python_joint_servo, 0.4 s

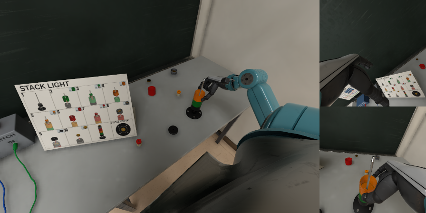R joints -16 33 49 117 60 -74 24, 365 -494 145, 27 42 -87, 85 -53 0, 33, tips 16 12 124, 15 77 126, 7 45 65. L joints 158 -23 -67 16 79 -110 41, 398 -68 700, 12 0 -99, -99 0 -12, 96, tips 15 12 123, 21 -106 124, 4 -106 125. Torso joints 326. Base. Camera 123 -48 579, 52 -41 -75, -61 -79 0
right.servo_j([-0.279, 0.571, 0.848, 2.047, 1.054, -1.295, 0.412])
right.gripper.move(0.033)
right.move_thumb(0.016, 0.012, 0.124)
right.move_index(0.015, 0.077, 0.126)
right.move_middle(0.007, 0.045, 0.065)
left.servo_j([2.758, -0.405, -1.164, 0.279, 1.382, -1.923, 0.710])
left.gripper.move(0.096)
left.move_thumb(0.015, 0.012, 0.123)
left.move_index(0.021, -0.106, 0.124)
left.move_middle(0.004, -0.106, 0.125)
torso.move(0.326)
base.move(0.000, 0.000, 0.000)

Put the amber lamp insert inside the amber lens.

right.servo_j([-0.268, 0.667, 0.929, 1.852, 1.190, -1.308, 0.253])
right.gripper.move(0.044)
right.move_thumb(0.016, 0.007, 0.124)
right.move_index(0.015, 0.086, 0.126)
right.move_middle(0.007, 0.044, 0.072)
left.servo_j([2.762, -0.416, -1.166, 0.253, 1.380, -1.919, 0.695])
